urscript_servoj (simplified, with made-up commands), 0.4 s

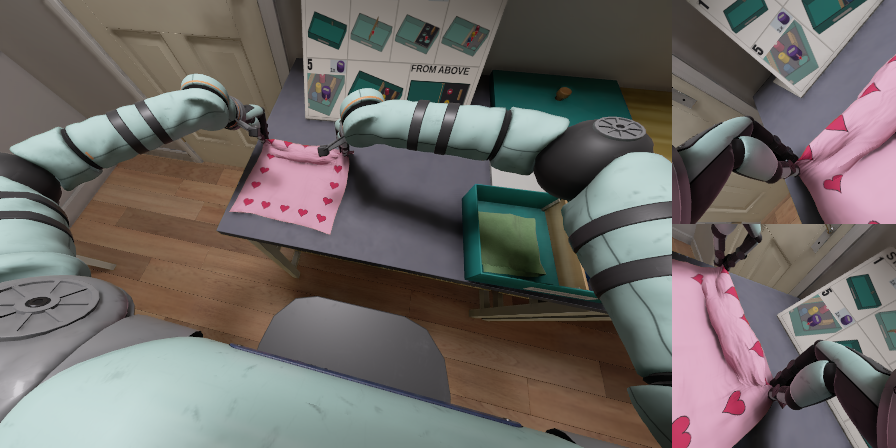R joints 92 21 -81 80 67 -70 84, 564 109 39, 2 1 -100, 90 44 2, 0, tips 13 31 105, 18 40 105, 3 40 106. L joints 49 75 -44 106 68 -65 66, 569 330 39, 2 0 -100, -100 2 -2, 0, tips 12 -30 105, 18 -41 105, 4 -38 105. Torso joints 176. Base. Head 13 54. Camera 170 19 488, 38 13 -92, 22 -97 -5
right: servoj([1.6085, 0.3604, -1.4089, 1.4035, 1.1680, -1.2270, 1.4728])
right: rq_move(255)
right: set_thumb([0.013, 0.031, 0.105])
right: set_index([0.018, 0.040, 0.105])
right: set_middle([0.003, 0.040, 0.106])
left: servoj([0.8595, 1.3066, -0.7744, 1.8432, 1.1886, -1.1428, 1.1543])
left: rq_move(255)
left: set_thumb([0.012, -0.030, 0.105])
left: set_index([0.018, -0.041, 0.105])
left: set_middle([0.004, -0.038, 0.105])
set_torso([0.176])
set_base([0.000, 0.000, 0.0000])
set_head([0.2272, 0.9476])

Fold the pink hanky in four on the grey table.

right: servoj([1.6848, 0.4974, -1.3435, 1.5269, 1.3188, -1.3073, 1.4342])
right: set_thumb([0.015, 0.051, 0.097])
right: set_index([0.017, 0.029, 0.099])
right: set_middle([0.004, 0.032, 0.101])
left: servoj([1.0109, 1.3191, -0.7597, 1.9008, 1.3500, -1.3377, 1.2364])
left: set_thumb([0.014, -0.053, 0.097])
left: set_index([0.015, -0.028, 0.099])
left: set_middle([0.005, -0.033, 0.102])
set_base([0.000, 0.000, 0.0001])
